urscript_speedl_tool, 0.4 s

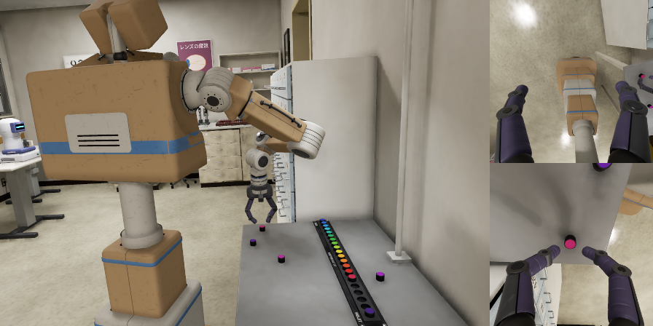R 31 477 1139, 1 99 12, -100 0 3, 32, tips 0 -25 146, 0 24 147. L -279 193 1359, 0 100 0, 96 0 -29, 126, tips 0 75 146, 0 -74 147. Base. Camera 523, -1 22 97, 100 6 0

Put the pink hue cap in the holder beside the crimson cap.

speedl(in_tool([0.003, -0.004, 0.053, 0.00, 0.00, 0.00]), a=5) # right
rq_move(190) # right
set_thumb([0.000, 0.000, 0.000]) # right
set_index([0.000, 0.000, 0.000]) # right
speedl(in_tool([0.000, 0.000, 0.000, 0.00, 0.00, 0.00]), a=5) # left
rq_move(0) # left
set_thumb([0.000, 0.000, 0.000]) # left
set_index([0.000, 0.000, 0.000]) # left
set_base([0.000, 0.000, 0.000])
